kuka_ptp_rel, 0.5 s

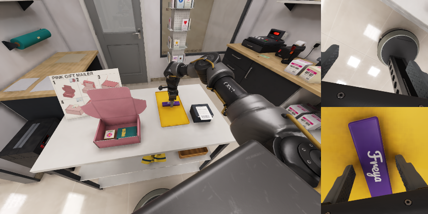R joints 93 27 -126 55 -62 22 -127, 645 -378 28, 0 0 -100, 94 -34 0, 66. L joints -9 137 26 119 -72 45 142, 379 412 387, 0 0 -100, 0 -100 0, 110. Torso joints 754. Base. Head -26 46. Camera 123 -35 612, 63 -30 -72, -43 -90 0

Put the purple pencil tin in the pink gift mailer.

R: PTP_REL {A1 -0.58, A2 -0.25, A3 -0.15, A4 -0.64, A5 0.43, A6 0.08, A7 -0.14}
R: GRIP(25.9)
